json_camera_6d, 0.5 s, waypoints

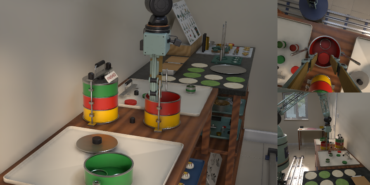R 64 8 1444, -2 95 31, -22 30 -93, 59. Camera 573, 2 -95 -31
{"arm": {"position": [0.064, 0.008, 1.444], "rotation": [0.976, 0.082, -0.200, -0.216, 0.304, -0.928], "gripper": 0.059}}

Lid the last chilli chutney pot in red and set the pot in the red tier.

{"arm": {"position": [0.051, -0.056, 1.448], "rotation": [0.932, 0.130, -0.339, -0.362, 0.289, -0.886], "gripper": 0.059}}
